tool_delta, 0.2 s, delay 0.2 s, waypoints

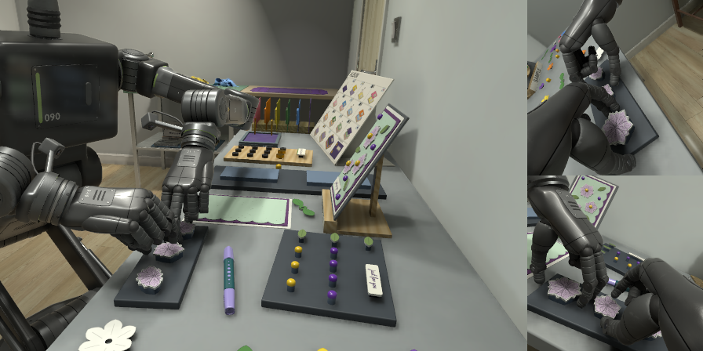R -152 285 511, 41 86 32, 91 -42 -3, 17, tips 15 24 124, 15 69 125, 6 44 72, -10 41 65, -21 40 58. L -135 301 595, 0 100 -6, 13 6 99, 65, tips 15 -6 125, 24 -87 125, 6 -85 125, -10 -40 66, -22 -39 59. Base. Camera 325, 1 32 95, 100 -3 0

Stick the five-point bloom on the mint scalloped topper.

R498501507500500500499t499500500i500500500m500500502r500500500l500500501 L500502507498501500499t500499500m500501501r500500500l501500499 B500500500
